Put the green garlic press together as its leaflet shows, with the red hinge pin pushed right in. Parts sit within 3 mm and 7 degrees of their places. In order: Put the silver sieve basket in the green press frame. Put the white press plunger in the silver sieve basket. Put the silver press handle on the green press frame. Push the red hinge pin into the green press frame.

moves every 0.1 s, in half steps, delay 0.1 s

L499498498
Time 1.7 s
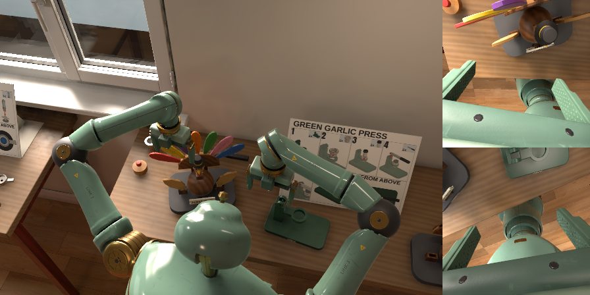C552 R522764413500600500591500458110e577718367 L451768455499600500591501458110e386729430

R499494498 L499494498
R498484496e497486495 L499484498e499482494
R498470496e495470491 L500470496e499466489
R499456494502500499500e492458489 L499456494502500499500e500452487
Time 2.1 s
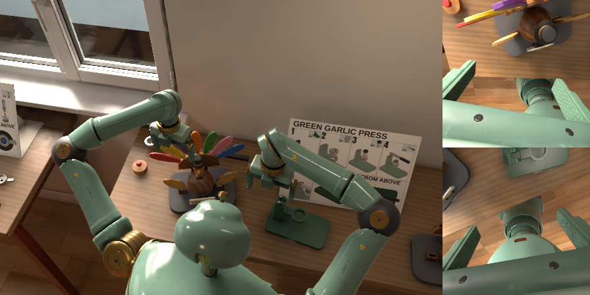C552 R522761413500600500591500458110e576717367 L451765455500600500591500458110e386728429

R499448494e491452487 L498448496e501446486
R499442498e488448486 L499442498e504442486
R500446500e488450486 L500446500e505444488
R500454500e490454490 L500452500e503450489
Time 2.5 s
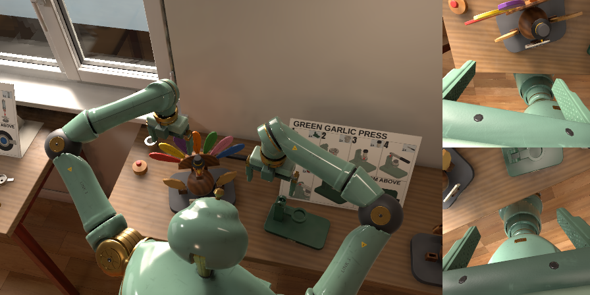C552 R522750413500600500591500458110e574707364 L451754454500600501591500458110e386716426

R500456500e491456491 L500456500e502454492
R500456500e492456490 L500456500e502454492
R500458500e492456490 L499458498e502454492
R500456500e492456490 L499456498e502452492
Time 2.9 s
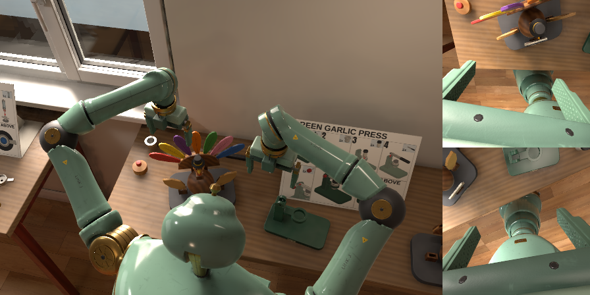C552 R522741413500600500591500458110e572697362 L451745454500600500591500458110e387706424

R500454500e492454490 L500454500e504452491
R500456500e493456492 L502458499e505454493
R502460499e494458494 L502460499e503456494
R502460499e494458494 L501460502e503454494
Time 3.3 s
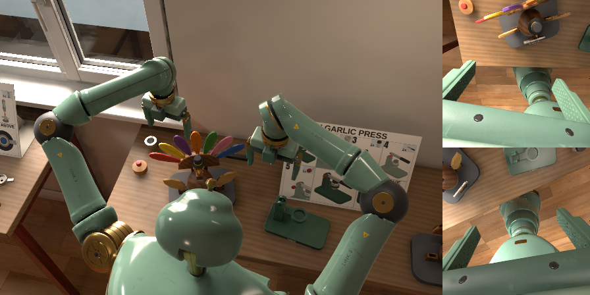C552 R522732413500600500591500458110e570688360 L451736454500600500591500458110e387696422

R500466500e495460496 L501466502e503458496
R500478500e497470499 L500476500e502468499
R501490502 L500490500500500500500
R501498502498500501500
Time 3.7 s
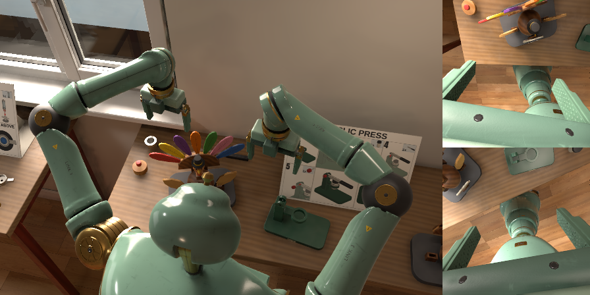C552 R522726413500600500591500458110e569680359 L451730454500600500591500458110e388687422

hold
hold
hold
B500501499
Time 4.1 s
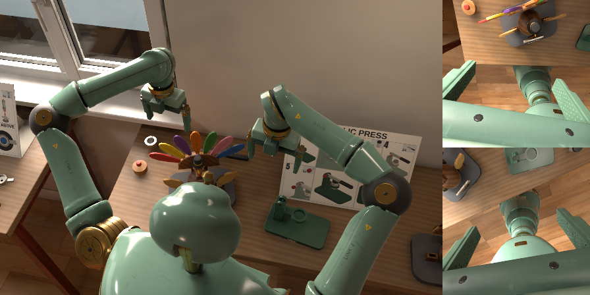C552 R522726413500600499591500458110e569680360 L451730455500600500591500458110e388687422

B502505491
B505513477
B508523460
B511530446
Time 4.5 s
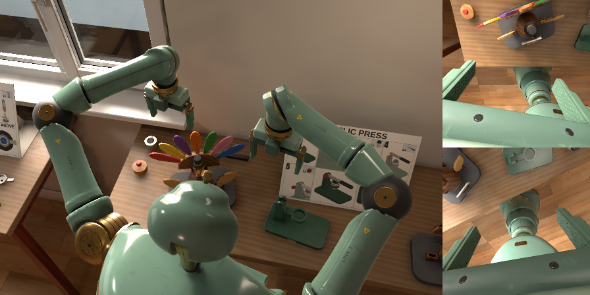C552 R524726413500600500589500454110e568680358 L454730458500600500589501454110e389687426

B514536436
B516539430
B516539429
B515537433
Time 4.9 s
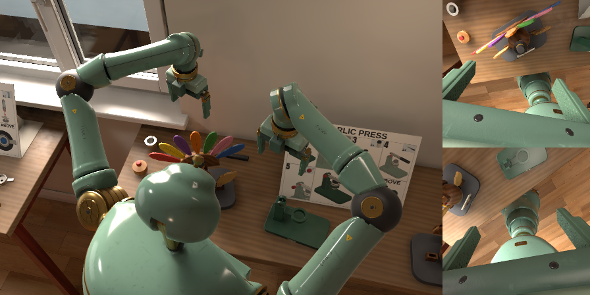C552 R528726414500600499579500439110e563680352 L468730471500600500579500438110e398687450

B512533442
B509526455
B506517471
B503507487
